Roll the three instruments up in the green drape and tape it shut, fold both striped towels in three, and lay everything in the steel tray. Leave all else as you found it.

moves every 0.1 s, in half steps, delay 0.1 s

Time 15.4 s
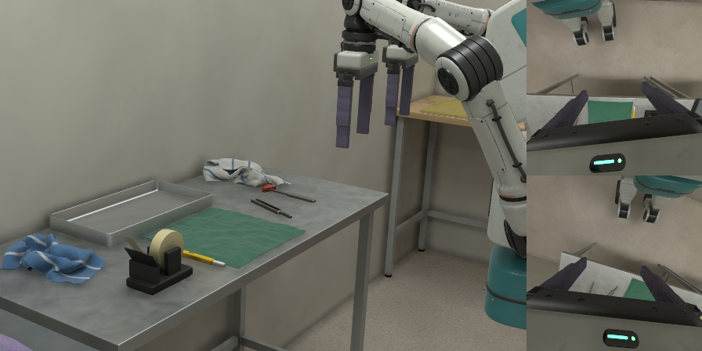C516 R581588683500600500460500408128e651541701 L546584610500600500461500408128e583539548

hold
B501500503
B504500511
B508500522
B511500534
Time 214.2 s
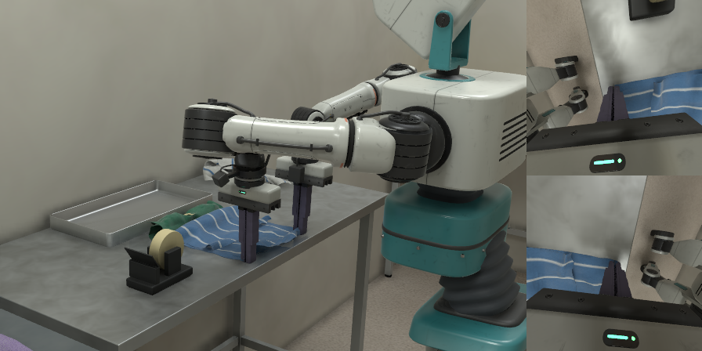C516 R526655666498600497583500445002e587573711 L496655621502600503417499556002e479568549

R503500498501500502500e509546499 L503502498500500500500
R508498494502500503500 L508498494501500502500
R515494490503500505500 L515494490503500505500
R522490486504500507500 L521490488506500508500
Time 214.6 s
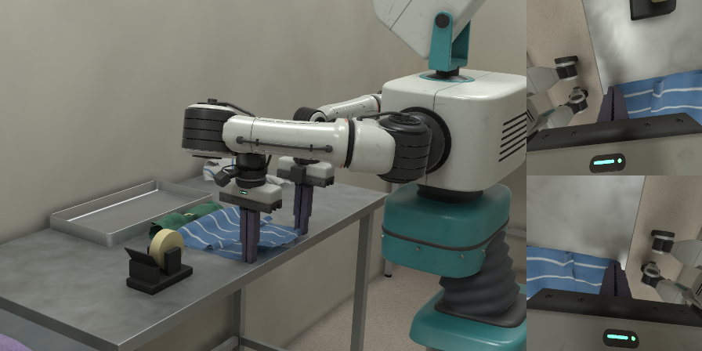C516 R527655666497600498583502445002e589583712 L497655621501600504417499556002e479568548

R523490484504500507500 L524492486504500507500
R523494484503500505500 L529496485502502503500e498534482
R524496482503500505500e512532499 L528496484502502503500e502602470
R527494479503500505500e518588488 L527494482503500505500e514642467
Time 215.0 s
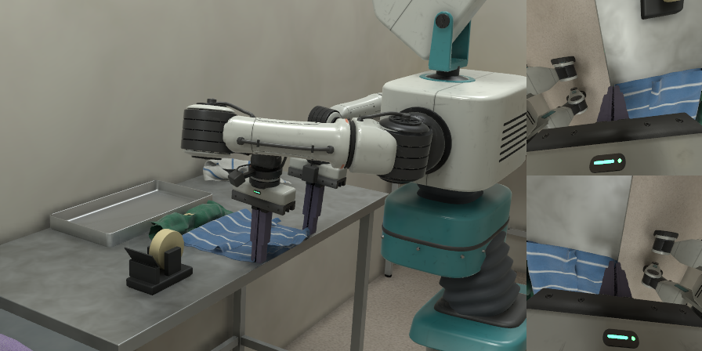C516 R532653662492600501583507445002e592582713 L502654618496600507418493556002e479570545

R527492482503500505500e520604477 L523492480503498505500e523630477
R520486491e511570481 L516484484502498503500e521582488
R509474496e498528487 L507474493e510534501
R498466501499500496500e486494497 L497466502497500499500e498494511
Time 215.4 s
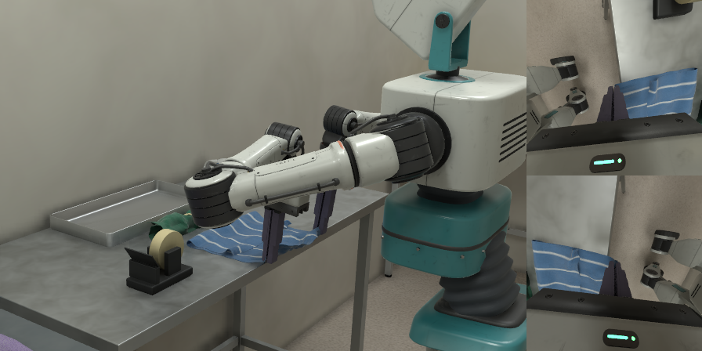C516 R537652659488599503583511445002e596599710 L507652614493599509417489555002e483595539

R489464505498500494500e481476501 L489464509495500496500e491476518
R481462511496500493500 L483464511496500493500
R477464516494500492500 L478466514494500492500
R472470519492500488500e479466502 L470468520492500488500
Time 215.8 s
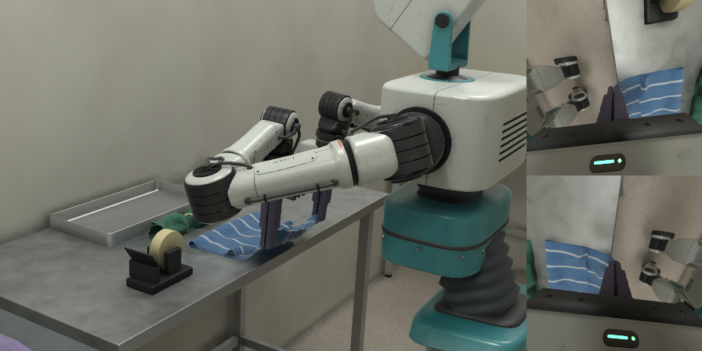C516 R535643660492600501583507445002e592596709 L505643615496600507417492555002e482592542

R465474523491500487500e474454501 L465474523491500487500
R462478526491500487500e476454500 L463478525491500487500e495472528
R462482526492500488500e476458497 L462482526491500487500e494460531
R460486527492502488500e473460492 L458486528491500487500e496460534
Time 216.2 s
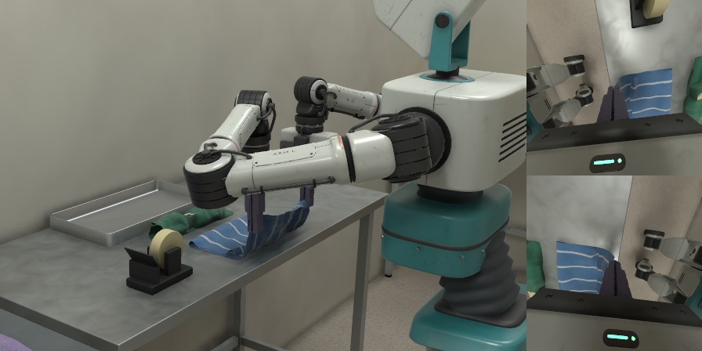C516 R528637665502600495583495445002e587588709 L498637620506600501417504556002e481587548

R458492528492502488500e469464487 L457492526491500487500e500470536
R460500527492500488500e468468485 L460500527492500488500e504478538
R462506526492500488500e468476481 L463508525493500490500e505480540
R463512525493500490500e464488476 L465512523493500490500e507482543
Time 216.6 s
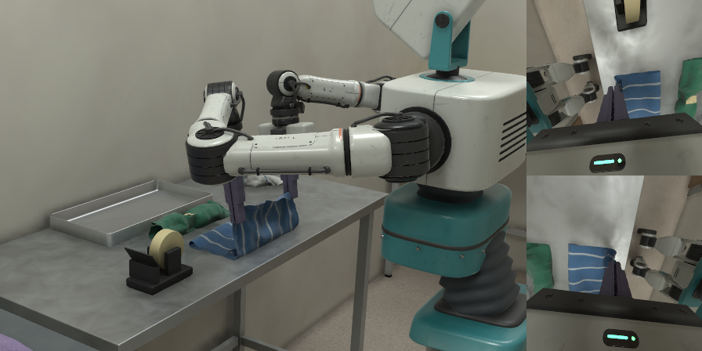C516 R519635671512599488582483445002e580579706 L489635626516598493418517555002e481580557

R465516523493500490500 L465516523493500490500
R468520524492500488500 L465520523492500488500
R470522520492500488500 L469522518492498488500
R475524517496500493500 L474524515496498493500
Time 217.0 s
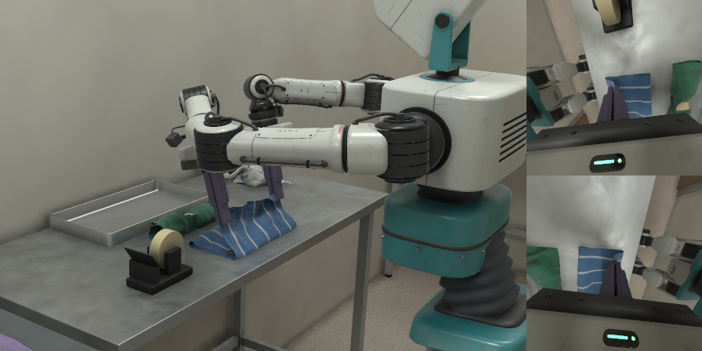C516 R511638676521596482580472447002e571578699 L481638631526596487421528554002e483578568

R480524513498500497500 L477524513
R483524511 L483524511497500499500
R488522511499502498500 L487522509
R493518507 L492518506499500498500
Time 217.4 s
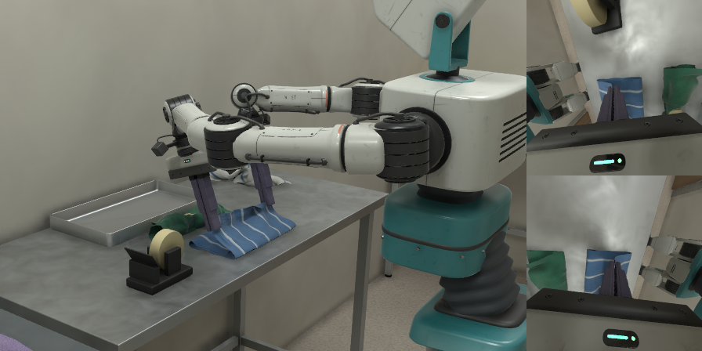C516 R507644679525594479579467448003e565580692 L477644634530594484422533552002e487580576

R495514503 L495514503
hold
hold
hold
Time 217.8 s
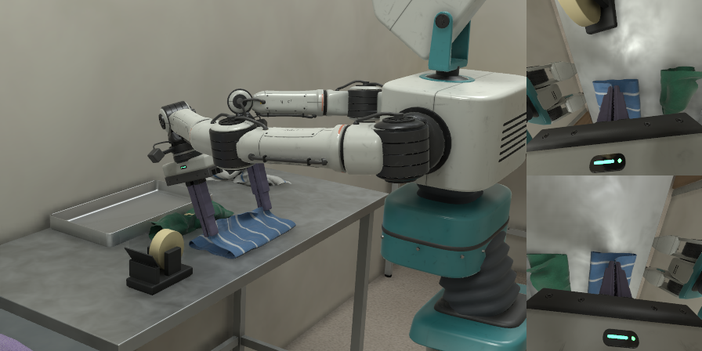C516 R505647680526594478578466448003e563581690 L475647635531594484422535552002e489581579

hold
R493510504502500503500 L493508504503500505500
R487518509506500508500 L487518509507500510500
R484522508508500512500 L485522510508500512500
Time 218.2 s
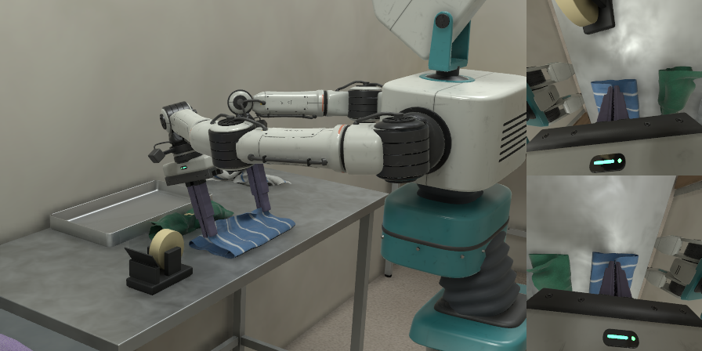C516 R504648681524595479579469447003e563581690 L474648636528595486421531553002e488581579

R487520509508500512500 L487520509507500510500
R492510506 L493512507504500507500
R497502502
hold
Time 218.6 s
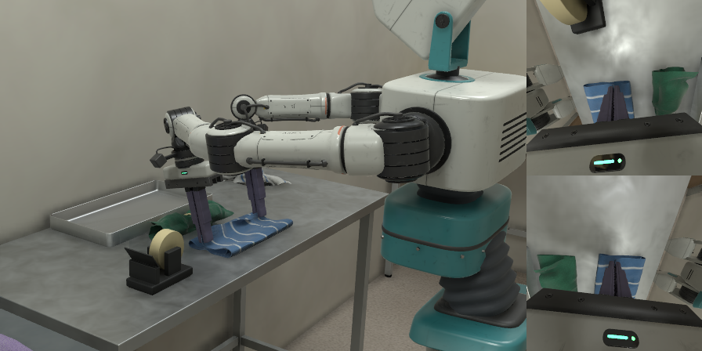C516 R502651682518597483581476446002e565582692 L472651638522597489419524554002e487582576

L499500498
hold
hold
R493502504506500508526 L493502504504500507526
R487504509510500515500 L487502509510500515500
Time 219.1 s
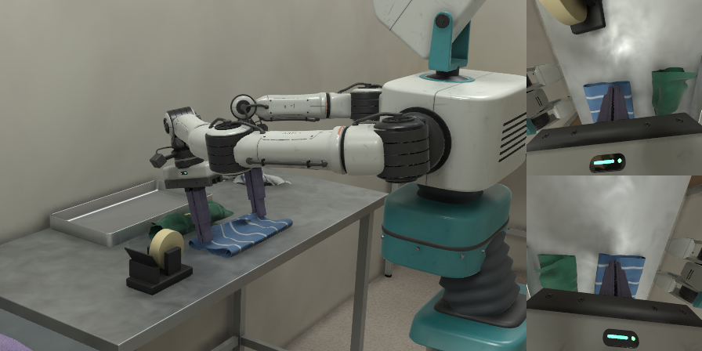C516 R502651682517597484581477446002e565582692 L472651638521597490419523554002e487582576

R486502512511500517500 L485502510511500517500
R485502510511500517500 L485502510511500517500
R487502509511500517500 L487504509511500517500
R488504508511500517500 L488504508511500517500
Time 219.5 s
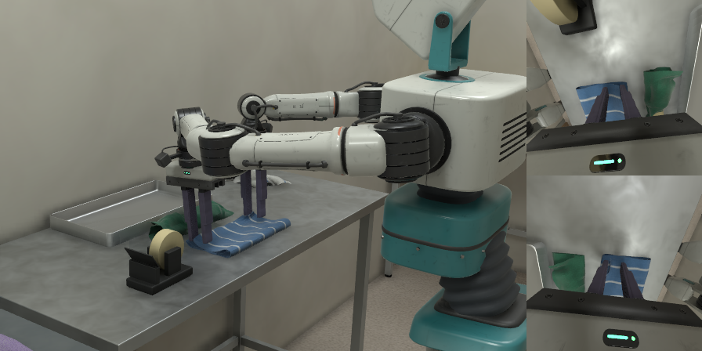C516 R498652685504600493583492444028e569582697 L469652640508600498417508555028e485582570

R488504508511500517500 L487502509513500515500
R487502509510500515500 L487500509512500514500
R485500510507500510500 L485500510507500510500
R483500511504500507500 L483500511504500507500
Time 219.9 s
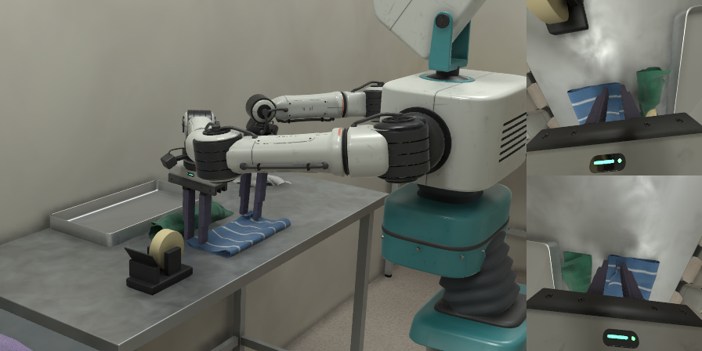C516 R495652686493600501583507444028e574582701 L466652642497600507417494555028e483582564

R482500512504500507500 L483500511504500507500
R483496511504500507500 L482498509504500507500
R487488509503500505500 L487488509503500505500
R490480507502500503500 L491480508502500503500
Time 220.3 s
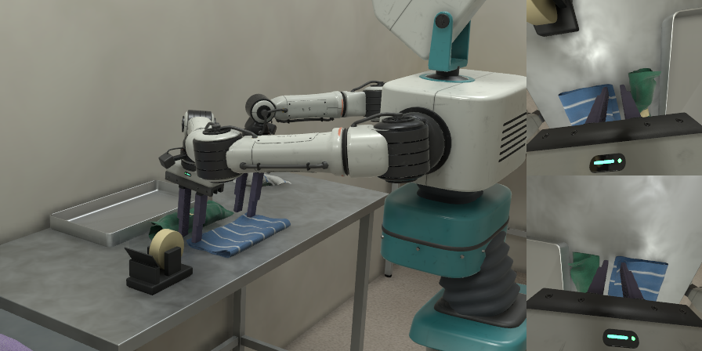C516 R492652689488599504582512445029e574582701 L462652644492599510417488555028e483582564

R495474503 L493476504
R498474501501500502500 L497474502501500502500
R498480501 L500478500
R500486500 L500486500
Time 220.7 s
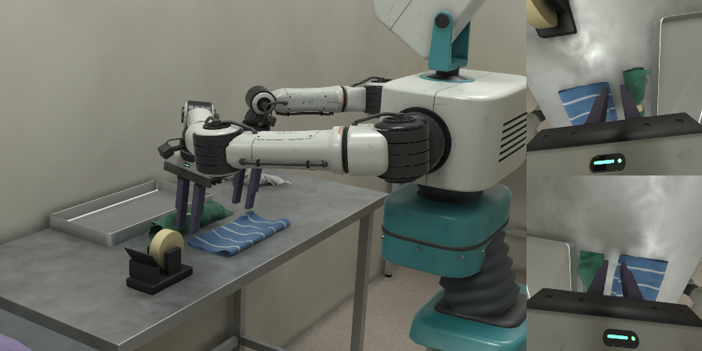C516 R491646690486599505582514445028e573580701 L461647645490599511418486555028e483580564

R500492500 L500494500
L500498500
hold
hold
R502490499500500500516 L502488499
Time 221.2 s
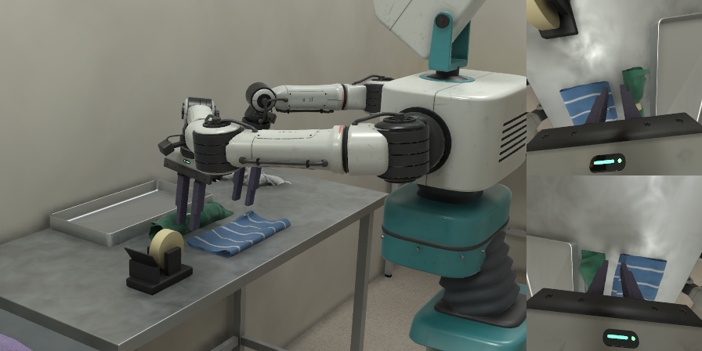C516 R491645690486599505582514445028e574579702 L461645645490599511418486555028e482579564

R505478497 L505474497
R510466493 L510460493
R514460488499500498500 L515452490499500498500
R514460478496506493500 L520452479496500493500
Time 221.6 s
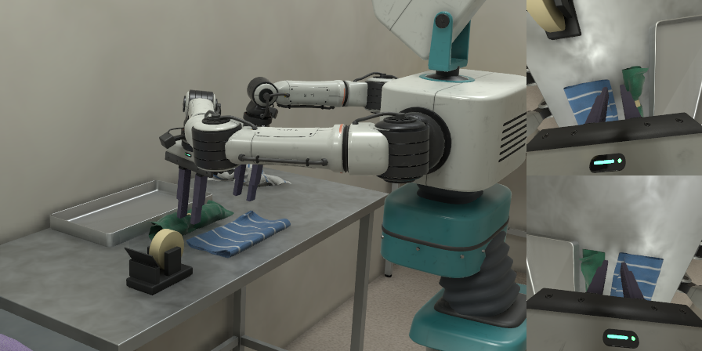C516 R492641689486599505582514445040e574577703 L462640644490599511418486555028e482576563

R515464468493510490500 L524460467493500490500
R512472456493510490500 L523468458493500490500
R509478448492510491500 L523474456493502490500
R507484450493508493500 L520482455494502492500
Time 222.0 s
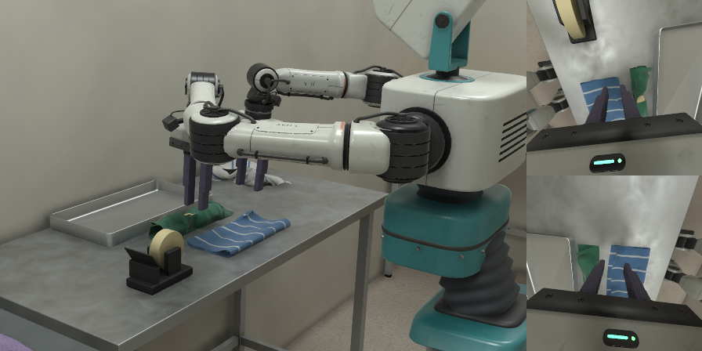C516 R495633682492600502579507440044e572573701 L467631638496600507417493555028e481572559

R503490455496508493500 L518488459496500493500
R503494464497506495500 L515492468494500494500
R502496474498502497500 L510496476
R501500487 L504500488499500498500
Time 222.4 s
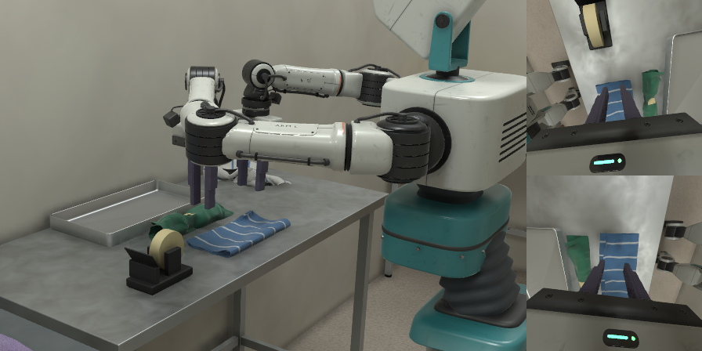C516 R496630672497600498576501435044e569572698 L471628629501600504417499556028e480571553

R499500496
hold
L501500502
hold
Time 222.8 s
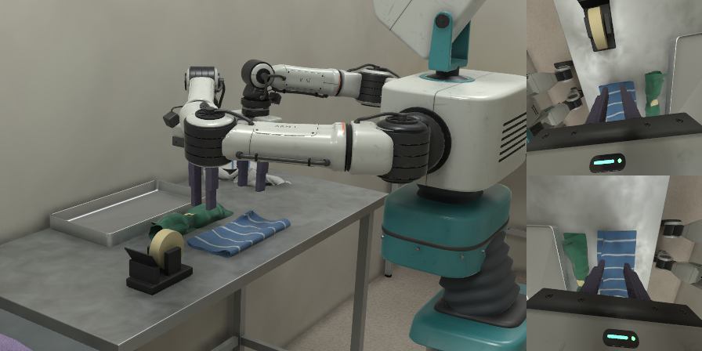C516 R496630670498600498576500435044e568572697 L471627627502600503417500556028e480572551

hold
hold
R498500501
hold
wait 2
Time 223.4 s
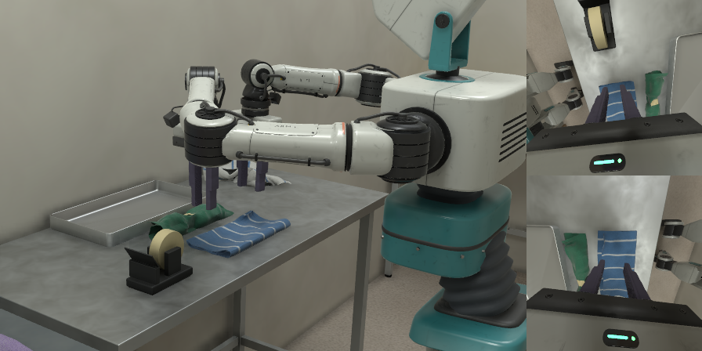C516 R496630670498600498576500435044e568572697 L471627627502600503417500556028e480571552

B501500498
B501500493
B501500485
R501500502 B501500476
R502500503500502500500 L501500502 B502500468
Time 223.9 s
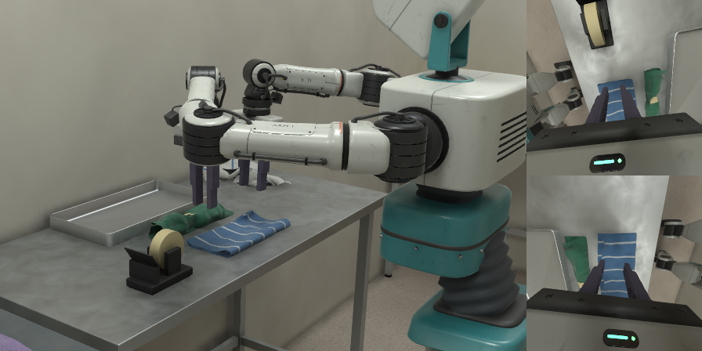C516 R498630673497600498574500433044e570572698 L472627631502600503419500558028e478571555

B502500461
B502500454
B503500447
B504500441
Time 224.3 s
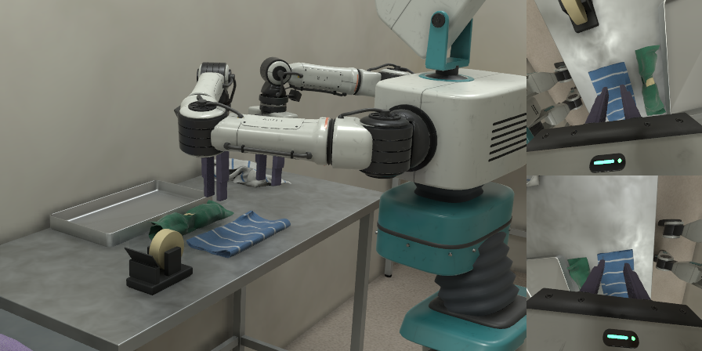C516 R508630685497600498565500424044e583572701 L478628646502600503426500567028e475572570

L500500503 B504500436
R501500501 B504499432
B504499428
B504500424
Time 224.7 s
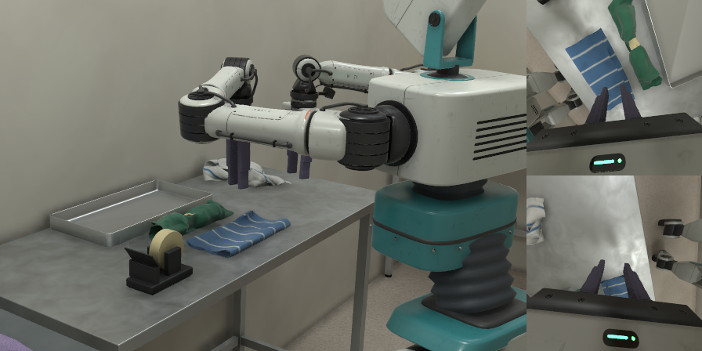C516 R528630703497600499549500413044e605572704 L491628670503600502441500580028e473571596

B504500422
B504500420
B505500419
B505500420
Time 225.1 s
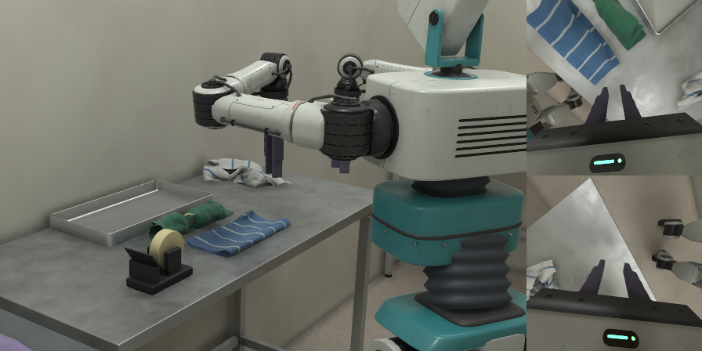C516 R557630718497600499527500404044e632572700 L513627695503600501462500592028e478571628

B505499421
B504499422
B504500425
B504500428
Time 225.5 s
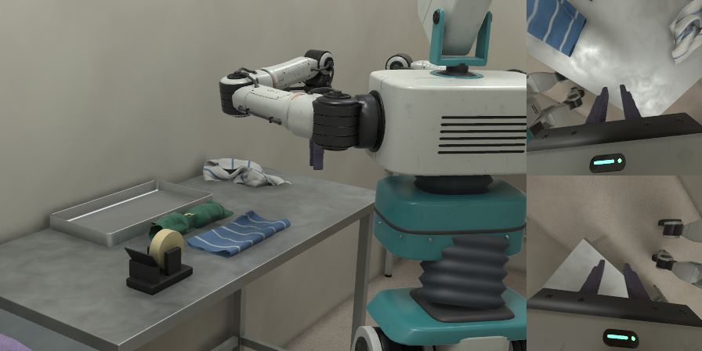C516 R590630726496600500502500400044e658572690 L541627715504600500486500599028e491571658

B504500432
B504500437
B503500443
B503499449
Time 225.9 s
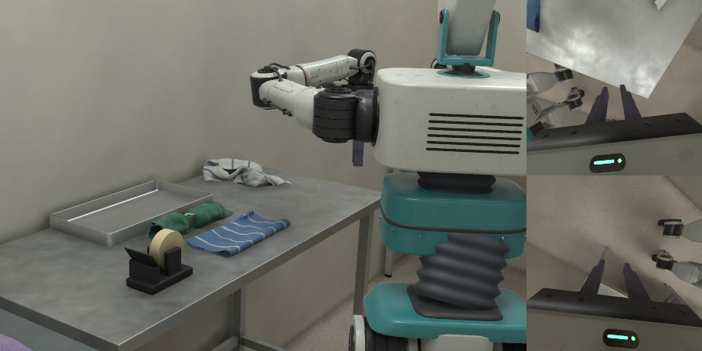C516 R618630726497600501481500402044e677572677 L569627726503600500507500600028e507571681

B502499455
R498500500 B502500462
L498500498 B502500470
B502500478
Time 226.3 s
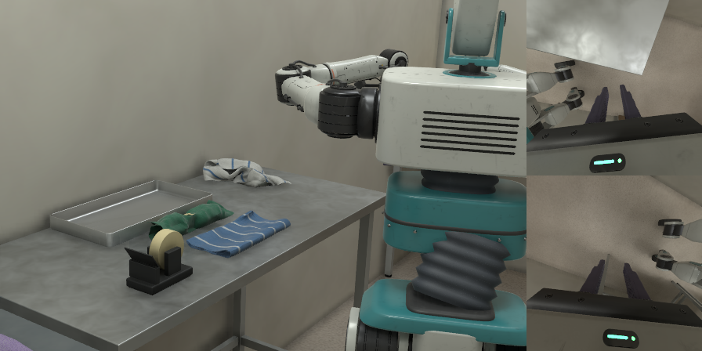C516 R636630723497600501468500405044e688572666 L586627729503600499520500598028e521571694

B501500486
R498500500 L498500500 B500500493
B505500498
B516500500
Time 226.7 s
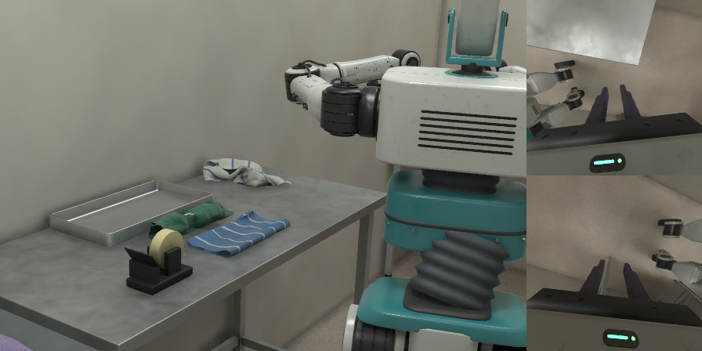C516 R643630721497600502462500407044e692572662 L594627730503600499526500597028e525571698

B529500501
R503504503498500501500 B541500500
B551500500
R501502502 B557500500
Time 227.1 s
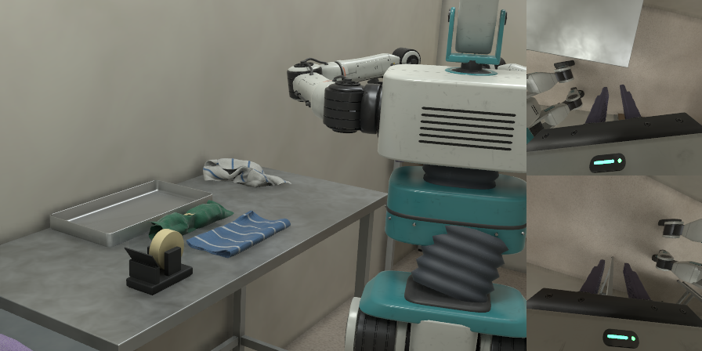C516 R646630732497600502463500407044e694572673 L597627741504600500526499597028e528572709

B561500500
B561500499
B558500499
B552500500
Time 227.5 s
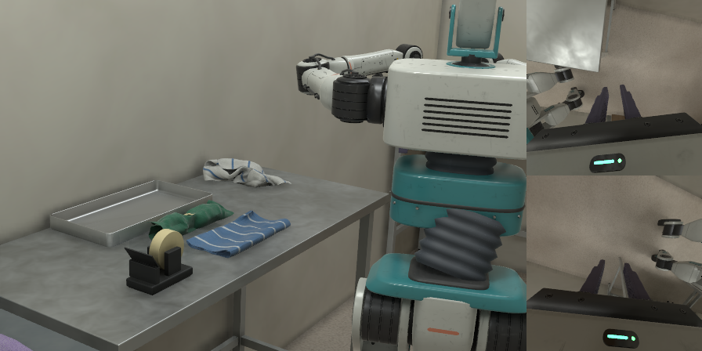C516 R653630758497600501462500407044e701572699 L604628767504600499526500597028e535571735

B545500500
B534500500
B522500500
hold
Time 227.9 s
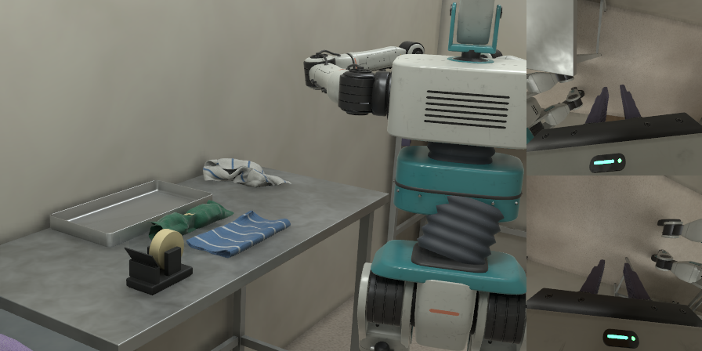C516 R658630778497600501462500407044e706572719 L609628788504600499526500597028e540571755

B501500504
B500500512
B501500521
R499502502 L499502502 B502500530
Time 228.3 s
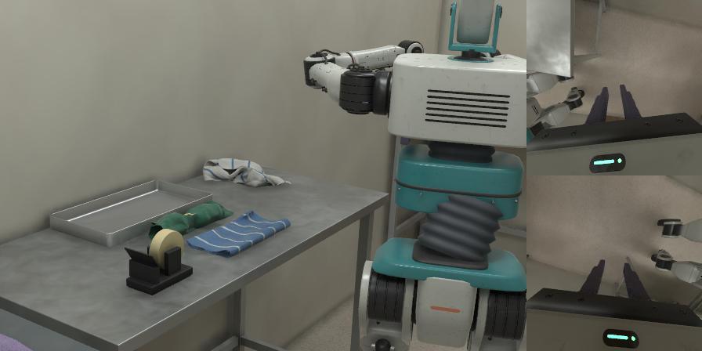C516 R657630781497600501464500407044e706572722 L608627789504600499525500597028e539571756

B503500539
B504500547
L498500500 B504500554
R498500502 B504501560
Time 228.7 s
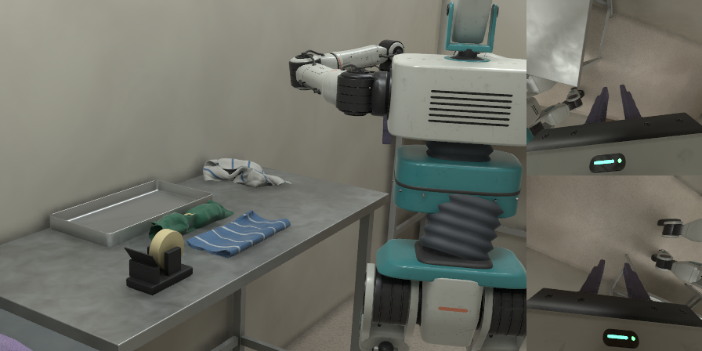C516 R642630786497600501475500403044e697572734 L592627789504600500513500599028e528571748

B505501566
R498500500500498500500 L498500500 B505500571
R500500500 B505500574
B505500577
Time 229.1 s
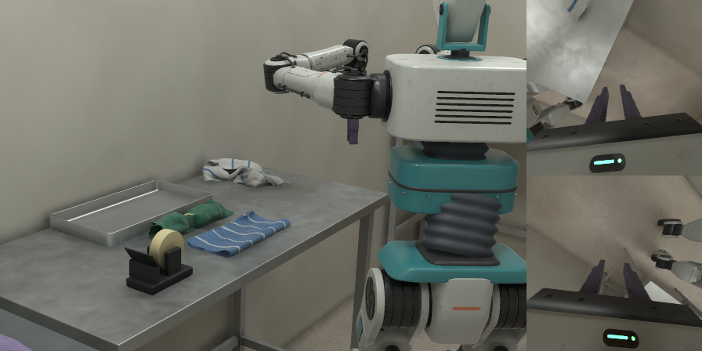C516 R614630792497600500496500400044e679572751 L565627784504600501493500600028e511571730

B505500579
B505501579
B505501578
B505500577
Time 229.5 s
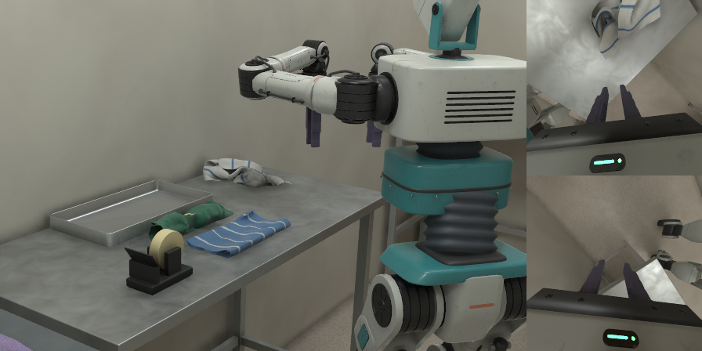C516 R581630790497600499520500402044e654572767 L535627771504600501469500595028e495572706

B505500574
B505500570
B504500565
B504500560
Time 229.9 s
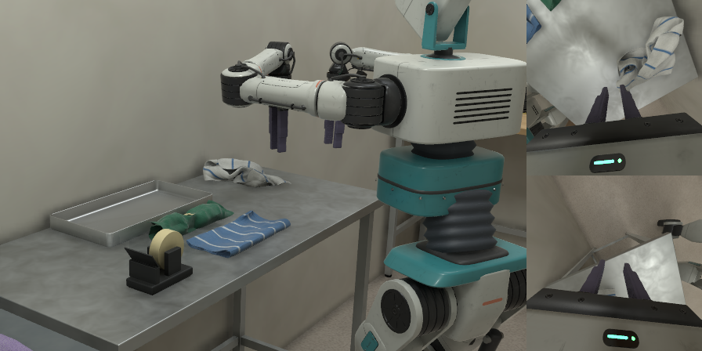C516 R551630781497600498542500409044e627572775 L511627752503600502448500585028e487572680

B504501553
B503501546
B502500538
R503500500 B502500530
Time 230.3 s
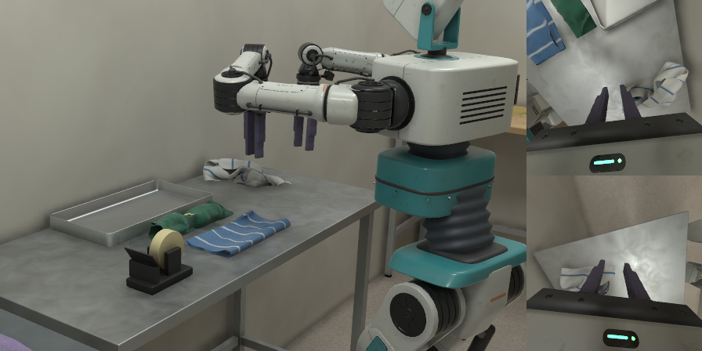C516 R530630771498600498557500418044e606572778 L496628735503600503434500575028e484572659

L503500503 B502500521
B501500512
R501500501 L501500501
hold
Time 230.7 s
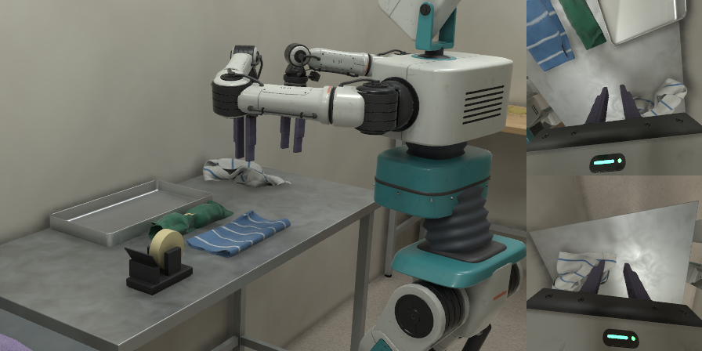C516 R523630765498600498563500422044e598572778 L491628728503600503429500570028e485572651

hold
hold
R500500500500502500500
hold
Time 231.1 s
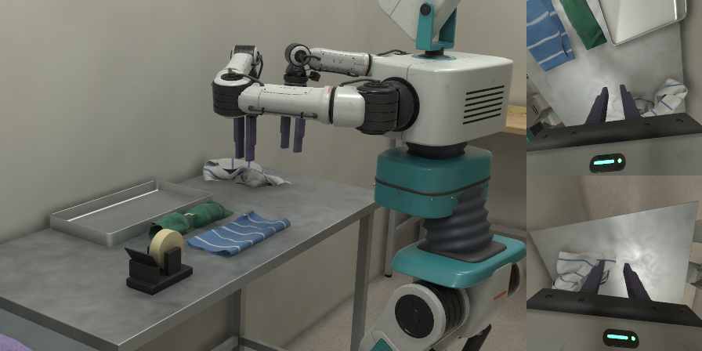C516 R523630765498600498562500422044e598572778 L491627728502600503429500570028e485572652

hold
R499516499
R496532496
R494550494500498500500
